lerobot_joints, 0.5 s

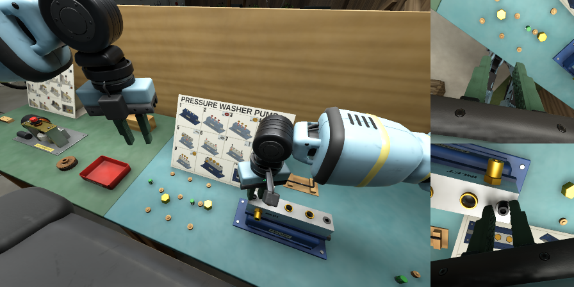R joints 113 14 -97 102 92 -83 -119, 413 2 134, 0 0 -100, -46 89 0, 19. L joints 148 62 -103 125 117 -98 87, 351 277 314, 0 0 -100, 42 -91 0, 28. Torso joints 462. Base. Camera 156 28 545, 69 25 -68, 34 -94 0
{"right_j1.pos": 113.3, "right_j2.pos": 13.7, "right_j3.pos": -97.4, "right_j4.pos": 102.2, "right_j5.pos": 92.4, "right_j6.pos": -83.0, "right_j7.pos": -119.0, "right_grip.pos": 18, "left_j1.pos": 148.1, "left_j2.pos": 62.4, "left_j3.pos": -102.8, "left_j4.pos": 125.3, "left_j5.pos": 116.9, "left_j6.pos": -97.6, "left_j7.pos": 87.5, "left_grip.pos": 26, "t1.pos": 462.2, "forward.pos": 0.0, "left.pos": 0.0, "turn_left.pos": 0.0}

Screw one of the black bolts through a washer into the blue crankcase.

{"right_j1.pos": 113.6, "right_j2.pos": 13.6, "right_j3.pos": -97.5, "right_j4.pos": 102.1, "right_j5.pos": 92.6, "right_j6.pos": -82.9, "right_j7.pos": -124.2, "right_grip.pos": 0, "left_j1.pos": 148.2, "left_j2.pos": 62.3, "left_j3.pos": -102.7, "left_j4.pos": 125.2, "left_j5.pos": 117.0, "left_j6.pos": -97.7, "left_j7.pos": 87.5, "left_grip.pos": 26, "t1.pos": 461.8, "forward.pos": 0.1, "left.pos": 0.0, "turn_left.pos": 0.0}
